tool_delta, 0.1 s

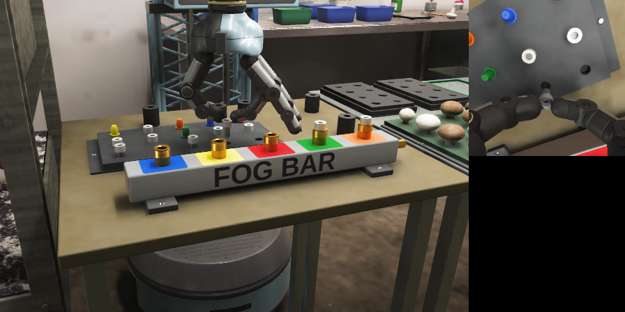R -10 234 713, 0 100 -1, 99 0 -14, 9, tips 0 -18 158, 30 113 167, 0 15 160, -30 113 166. Camera 293, 0 39 92, 100 0 0

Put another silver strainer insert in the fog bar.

R480516461500500502491t500504498i500496502m500495498r500492505
